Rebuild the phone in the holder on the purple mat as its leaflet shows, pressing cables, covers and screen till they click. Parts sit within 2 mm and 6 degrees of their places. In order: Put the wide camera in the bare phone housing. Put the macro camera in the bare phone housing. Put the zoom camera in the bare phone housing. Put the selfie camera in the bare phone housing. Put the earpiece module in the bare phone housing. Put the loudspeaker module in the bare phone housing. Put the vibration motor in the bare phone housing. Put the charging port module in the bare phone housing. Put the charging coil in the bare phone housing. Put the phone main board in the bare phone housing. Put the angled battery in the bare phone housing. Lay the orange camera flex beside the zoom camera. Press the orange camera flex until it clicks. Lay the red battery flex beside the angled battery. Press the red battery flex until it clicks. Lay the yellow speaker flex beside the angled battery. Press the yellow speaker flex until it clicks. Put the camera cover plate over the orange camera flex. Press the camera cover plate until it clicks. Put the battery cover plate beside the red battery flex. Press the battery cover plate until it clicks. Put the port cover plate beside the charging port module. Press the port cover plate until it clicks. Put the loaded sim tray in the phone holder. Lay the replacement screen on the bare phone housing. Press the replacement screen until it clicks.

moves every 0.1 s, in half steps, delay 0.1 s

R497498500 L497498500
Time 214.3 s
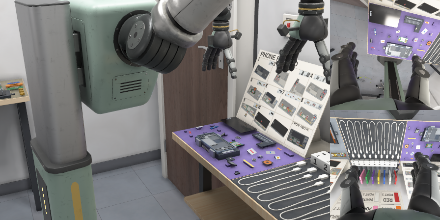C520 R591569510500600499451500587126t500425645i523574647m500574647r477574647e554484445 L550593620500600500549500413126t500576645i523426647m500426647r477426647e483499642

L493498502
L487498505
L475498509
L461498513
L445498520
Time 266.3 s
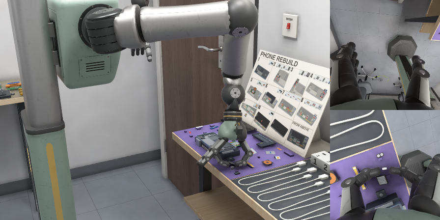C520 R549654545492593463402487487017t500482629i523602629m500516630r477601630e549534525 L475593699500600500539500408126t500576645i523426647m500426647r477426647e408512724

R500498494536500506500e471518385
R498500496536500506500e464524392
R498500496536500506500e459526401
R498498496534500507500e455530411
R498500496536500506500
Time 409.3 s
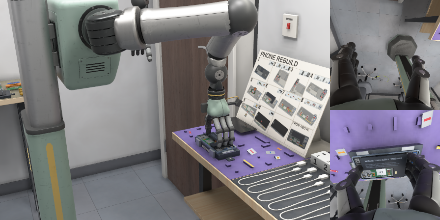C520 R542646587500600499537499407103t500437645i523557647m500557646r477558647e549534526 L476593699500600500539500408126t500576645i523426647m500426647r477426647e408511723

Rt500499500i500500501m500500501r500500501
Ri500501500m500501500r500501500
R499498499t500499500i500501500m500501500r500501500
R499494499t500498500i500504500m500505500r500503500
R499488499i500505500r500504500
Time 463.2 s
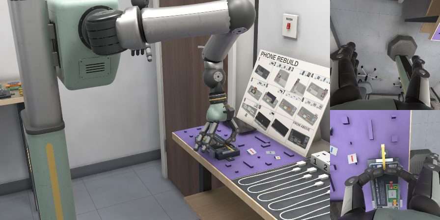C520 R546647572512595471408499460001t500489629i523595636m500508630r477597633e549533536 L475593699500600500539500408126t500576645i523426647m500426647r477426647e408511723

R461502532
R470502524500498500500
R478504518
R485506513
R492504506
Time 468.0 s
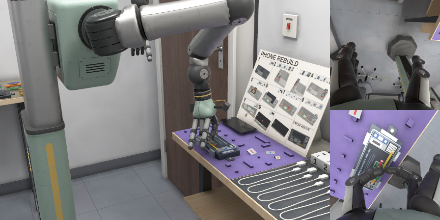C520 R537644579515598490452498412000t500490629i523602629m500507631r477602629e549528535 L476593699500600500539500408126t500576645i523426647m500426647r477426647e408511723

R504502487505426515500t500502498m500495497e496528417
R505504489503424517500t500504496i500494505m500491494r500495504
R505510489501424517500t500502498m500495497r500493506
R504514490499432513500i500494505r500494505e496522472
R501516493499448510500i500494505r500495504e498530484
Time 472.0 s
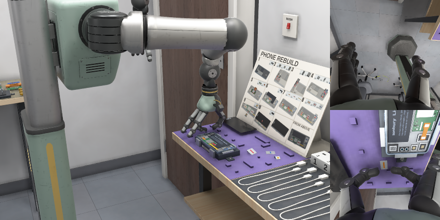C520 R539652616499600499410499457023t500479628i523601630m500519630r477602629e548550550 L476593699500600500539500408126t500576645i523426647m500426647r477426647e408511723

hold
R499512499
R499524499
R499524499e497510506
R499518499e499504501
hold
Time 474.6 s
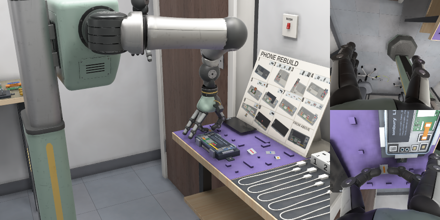C520 R539652616499600499410499457012t500483629i523596635m500512630r477594636e548549551 L475593699500600500539500408126t500576645i523426647m500426647r477426647e408512723

Ri500499500m500497499r500499500
R499498499i500499500
R497496497
R494484486
R489472471
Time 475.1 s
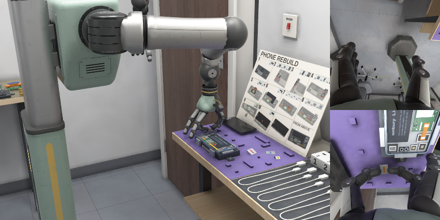C520 R539651616499600499410499457012t500483629i523592637m500512631r477592637e548549550 L476593699500600500539500408126t500576645i523426647m500426647r477426647e408512723

R483472451501502501500
R477482437
R477490434500504500500
R478496441
R481500450
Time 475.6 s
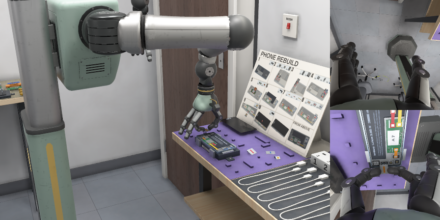C520 R534646602499600500409499459012t500483629i523592637m500512631r477592637e549546538 L476593699500600500539500408126t500576645i523426647m500426647r477426647e408512723

R483504459500502500500
R489508471
R492508482
R495504490499500501500
hold
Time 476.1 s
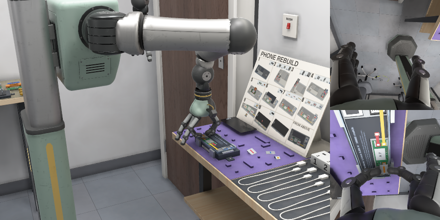C520 R531648593499600500408499460012t500483629i523592637m500512631r477592637e549547529 L476593699500600500539500408126t500576645i523426647m500426647r477426647e408512723

hold
R499502499
R499506499
R500506497
R500506497
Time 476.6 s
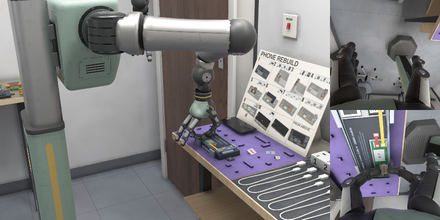C520 R531649593498600499408498460012t500483629i523592637m500512631r477592637e549548529 L476593699500600500539500408126t500576645i523426647m500426647r477426647e408512723

R499502499501502499500
R499500499
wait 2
Rm500498499
Rt500501500m500499500
Rt500499500m500501500
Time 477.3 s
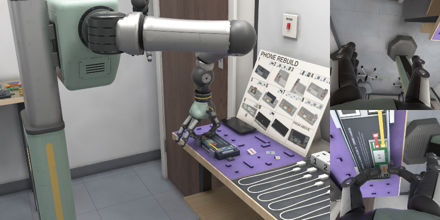C520 R531650593499600500408499461012t500483629i523592637m500512631r477592637e549548529 L476593699500600500539500408126t500576645i523426647m500426647r477426647e408512723

hold
Rt500498500m500502500
Rt500498500m500502500
Rt500497500m500504500
Rt500499500
hold
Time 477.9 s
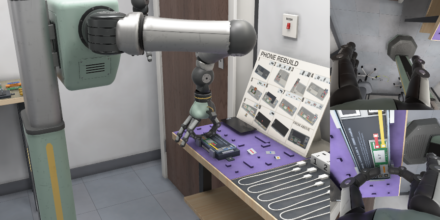C520 R531650593499600500408499461016t500480629i523592637m500514630r477592637e549548529 L476593699500600500539500408126t500576645i523426647m500426647r477426647e408512723

Ri500504498m500502500r500504498
Ri500505497r500505497
R499494499
R499488499
R499482499i500503498r500503498
R499482499t500501500i500504497r500504497e501484499
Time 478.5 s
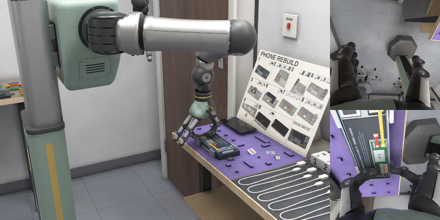C520 R531649593499600500408499461020t500480629i523597634m500518630r477597634e549548529 L476593699500600500539500408126t500576645i523426647m500426647r477426647e408512723

R500488497i500504497r500504497
hold
Ri500502498r500501498
hold
Rt500502500m500499500r500502498
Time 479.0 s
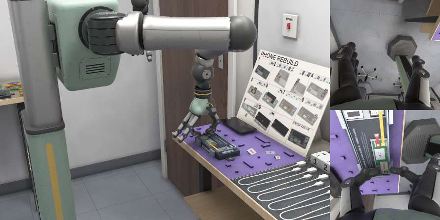C520 R531646593499600500408499461019t500481629i523601631m500518630r477601631e550546529 L476593699500600500539500408126t500576645i523426647m500426647r477426647e408512723

R499500499t500505500m500495500
R499502499
R500504500t500504500m500495500
R499504501t500503500m500495500
R497504500t500503500m500495500
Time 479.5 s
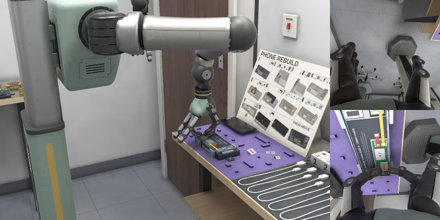C520 R531647594499600500408499461010t500485629i523601631m500513630r477600632e549546529 L476593699500600500539500408126t500576645i523426647m500426647r477426647e408512723

R499504499t500503500m500495500
R499504499t500504500m500495500
R499504499t500504500m500495500
R499506499499500501500t500504500m500497500
R499508499t500505500
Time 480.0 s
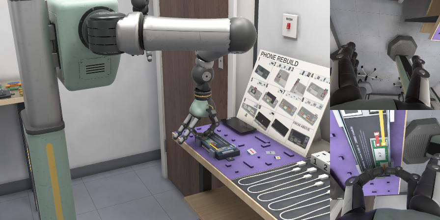C520 R531648594499600500408499461000t500489629i523601631m500506631r477600632e549547530 L476593699500600500539500408126t500576645i523426647m500426647r477426647e408512723

R500510497t500501498i500501499m500497498r500502498
R500510497t500502498i500499501m500495498r500499500
R498512496t500509494i500498501m500483489r500499501
R498514496t500516488i500497503m500474478r500498502
R498518496t500520484i500495504m500470471r500497502
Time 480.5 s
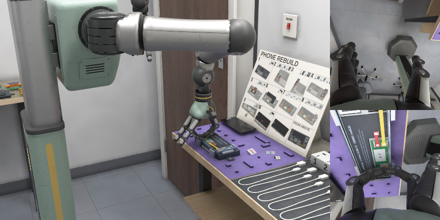C520 R531650594499600499408498461000t500491628i523599633m500504630r477597634e549548530 L475593699500600500539500408126t500576645i523426647m500426647r477426647e408512723

R498518496i500494505m500471473r500495504
R498518496t500519487i500494505m500470475r500494504
R498514496500500500500i500494504r500494504
R498502496
R498486496i500497502r500495503
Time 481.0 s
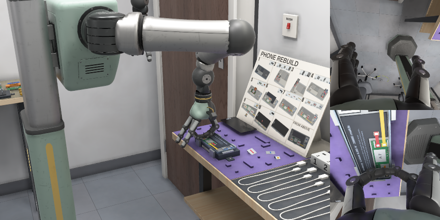C520 R531650594499600500408499461000t500493626i523591639m500504628r477590639e549548530 L475593699500600500539500408126t500576645i523426647m500426647r477426647e408512723

R498476496t500519486i500496502m500471474r500495503
R497472497t500520484i500496502m500471472
R497482497i500497502r500497502
Ri500496502
hold
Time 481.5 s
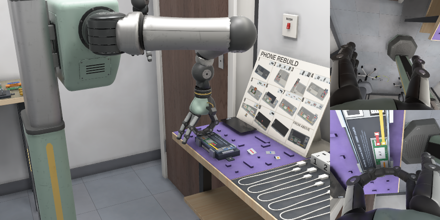C520 R531646594499600499408498461000t500493628i523585642m500503629r477584643e550546530 L475593699500600500539500408126t500576645i523426647m500426647r477426647e408512723

Ri500498501r500500499
R501498499500504500500t500519485i500499500m500471473r500501499e500492506
R513494493497530500500t500511490i500505497m500481482r500506496e502476510
R525492485493556499500t500495499i500513492m500502496r500513491e500474503
R532494481492570500500t500483502i500516490m500519501r500513491e500482500 Le503500500
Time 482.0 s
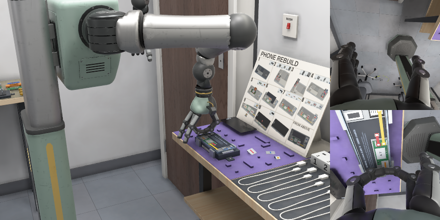C520 R532645593499600498405498470000t500492628i523583643m500503629r477585642e550543530 L476593699500600500539500408126t500576645i523426647m500426647r477426647e408511723

R535496481492572500500t500482503i500513491m500521503r500513490e500480500 Le503500500
R535498481492572503500t500486502i500509493e500488497
R533498479492574503500t500493500i500505495m500507501r500505496e500490494
R533498479492574503500t500498500i500503497r500503498e500490494
R535498481493574504500i500503497e500496489
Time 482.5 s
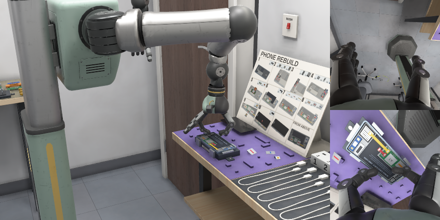C520 R541645588494599492407497537030t500475629i523600631m500523631r477601630e550539529 L476593699500600500539500408126t500576645i523426647m500426647r477426647e408512723

R535500481495574506500
R535502481496574507500t500501500m500499500
R536500479496574507500
R535502478497572509500t500501500i500504496
R533502479499572510500
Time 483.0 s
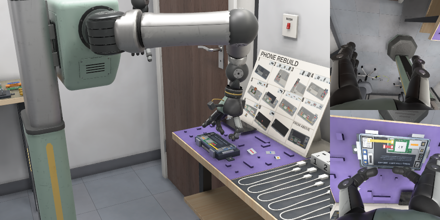C520 R551645584483598495454496589030t500475629i523600631m500523631r477603629e549541523 L476593699500600500539500408126t500576645i523426647m500426647r477426647e408512723

R533502479500574508500e498516465
R533502479502574507500e490512458
R533504479502574507500
R533506479504572507500
R532508478504574507500
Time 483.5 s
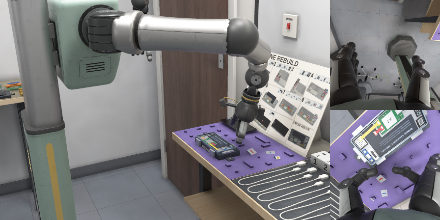C520 R561646579476597510523496597029t500476629i523600631m500522631r477603629e547546512 L476593699500600500539500408126t500576645i523426647m500426647r477426647e408511723

R532508478506574505500
R532510478506572505500
R525514482507560504500
R519516488506546503500
R510510493503526500500
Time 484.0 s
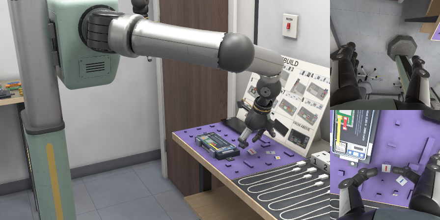C520 R570649574483594529578495562029t500476629i523600631m500522631r477603629e541552498 L476593698500600500539500408126t500576645i523426647m500426647r477426647e408511723

hold
hold
hold
hold
hold
R497512500e504502507
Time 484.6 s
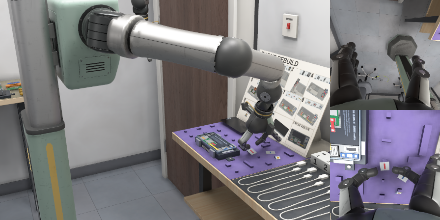C520 R571650573487594531585494553029t500476629i523600631m500522631r477603629e540554495 L476593699500600500539500408126t500576645i523426647m500426647r477426647e408511723

R497522500e505506510
R499522501503500500500e503508508
R500516500e502510507
R499510499e502506504
hold
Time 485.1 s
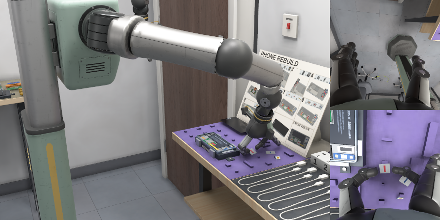C520 R571655574486594533585494553029t500476629i523600631m500522631r477603629e540555496 L476593699500600500539500408126t500576645i523426647m500426647r477426647e408511723

hold
hold
hold
R500496497
hold
hold
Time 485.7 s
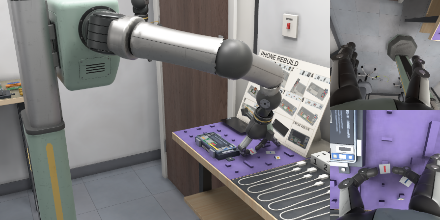C520 R571655574486594533585494553029t500476629i523600631m500522631r477603629e540555496 L476593699500600500539500408126t500576645i523426647m500426647r477426647e408512723

hold
Rt500503500i500502498m500497500
Rt500504500m500495500
Rt500504500m500495500
Rt500504500i500503497m500495500
hold
Rt500503500
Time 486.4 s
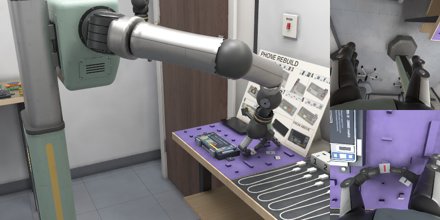C520 R571655574486594533585494553020t500480629i523599632m500517631r477603629e540555496 L476593699500600500539500408126t500576645i523426647m500426647r477426647e408512723

Rt500499499
Rt500500499i500502498m500497499r500498502
Rt500502500i500504497m500499500r500499500
R499494499t500502500i500503497m500498499r500499501
R499488499t500501500i500504496m500501500r500501499
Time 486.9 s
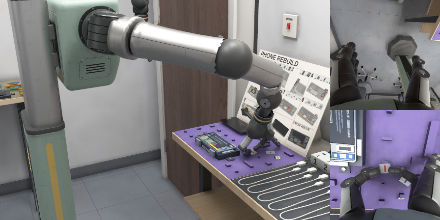C520 R571655574486594533585494553015t500481629i523599633m500514630r477601630e540555496 L476593699500600500539500408126t500576645i523426647m500426647r477426647e408512723

R499484499t500501500i500502498r500503497
R499482499
R497480500r500503497
R497484500
hold
